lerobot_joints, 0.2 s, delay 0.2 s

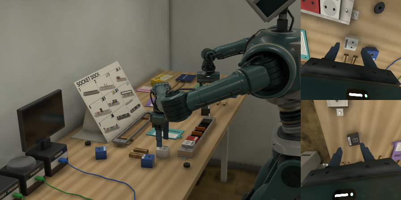R joints 68 77 -83 109 -99 79 -70, 390 -385 101, -1 0 -100, 98 21 -1, 55. L joints 71 37 -88 101 73 -83 65, 440 141 73, 0 0 -100, -1 100 0, 66. Torso joints 430. Base. Camera -93 1558 757, 36 -88 -32, -93 -37 -2
{"right_j1.pos": 68.1, "right_j2.pos": 76.8, "right_j3.pos": -82.9, "right_j4.pos": 108.6, "right_j5.pos": -98.9, "right_j6.pos": 78.8, "right_j7.pos": -69.7, "right_grip.pos": 50, "left_j1.pos": 70.8, "left_j2.pos": 37.3, "left_j3.pos": -88.0, "left_j4.pos": 101.0, "left_j5.pos": 73.3, "left_j6.pos": -83.4, "left_j7.pos": 64.9, "left_grip.pos": 60, "t1.pos": 429.8, "forward.pos": 0.0, "left.pos": 0.0, "turn_left.pos": 0.0}

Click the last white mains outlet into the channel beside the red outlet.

{"right_j1.pos": 68.1, "right_j2.pos": 76.8, "right_j3.pos": -82.9, "right_j4.pos": 108.6, "right_j5.pos": -98.9, "right_j6.pos": 78.8, "right_j7.pos": -69.7, "right_grip.pos": 50, "left_j1.pos": 69.1, "left_j2.pos": 36.5, "left_j3.pos": -89.1, "left_j4.pos": 99.7, "left_j5.pos": 71.0, "left_j6.pos": -82.0, "left_j7.pos": 65.1, "left_grip.pos": 60, "t1.pos": 429.8, "forward.pos": -0.2, "left.pos": 0.0, "turn_left.pos": 0.0}
